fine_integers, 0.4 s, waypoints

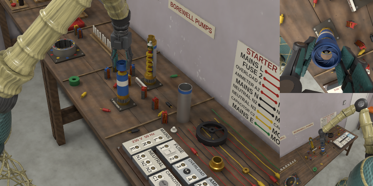R 674 -196 229, -1 0 -100, 50 -87 0, 50. Base. Camera -387 -1409 1248, 56 58 -59, 72 -70 -1
67380,-19641,22904,-30337,-8086,77,5028,0,0,0

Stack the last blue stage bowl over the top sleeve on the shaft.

67393,-19586,20701,-30364,-7866,61,4066,12,2,-1
